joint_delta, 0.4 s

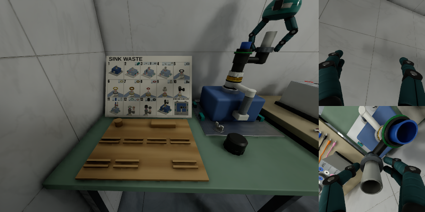R joints 65 100 -43 68 99 -97 -28, 422 -631 288, 0 -1 -100, 96 29 0, 54, tips 0 -36 145, 12 35 147, -12 35 147. L joints 164 -17 43 59 98 103 -166, 357 34 901, 91 40 -10, 0 -23 -97, 126, tips 0 75 145, 12 -74 147, -12 -74 147. Torso joints 449. Base. Head -27 29. Camera 186 -41 284, 78 -40 -48, -46 -89 0

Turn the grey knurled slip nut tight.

R491501509501501502333479t500501500i500492500m500492500 B500500500
